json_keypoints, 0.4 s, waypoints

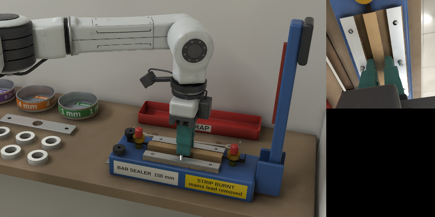R 755 -390 73, 0 0 -100, -98 18 0, 15. Camera -92 -416 618, 88 8 -48, 10 -99 3
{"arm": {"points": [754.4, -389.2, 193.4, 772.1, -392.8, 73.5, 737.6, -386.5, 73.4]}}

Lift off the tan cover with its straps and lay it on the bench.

{"arm": {"points": [754.8, -387.4, 220.0, 765.2, -389.4, 100.1, 745.3, -386.3, 100.0]}}
